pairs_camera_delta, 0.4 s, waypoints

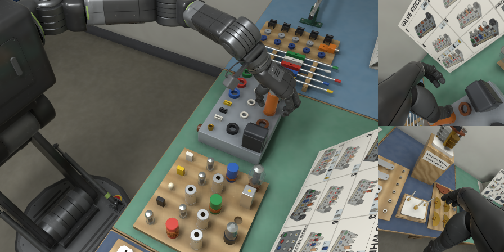R -324 282 495, 1 64 77, 72 53 -45, 96, tips 15 -12 123, 21 106 124, 4 106 125, -13 107 122, -28 104 102. L 218 -50 885, 10 49 87, -90 -33 29, 46, tips 15 -16 124, 24 -77 125, 6 -77 125, -10 -40 66, -21 -39 59. Base. Camera 807, -1 -64 -77

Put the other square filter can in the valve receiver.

R: position x=+0 y=+1 z=+0 | L: position x=-57 y=+117 z=-99 rotation rx=+9.8 ry=+4.7 rz=-1.9 grip=+1 thumb thumb_x=+0 thumb_y=+0 thumb_z=+0 index index_x=+0 index_y=+0 index_z=+0 middle middle_x=+0 middle_y=+0 middle_z=+0 ring ring_x=+0 ring_y=+0 ring_z=+0 little little_x=+0 little_y=+0 little_z=+0
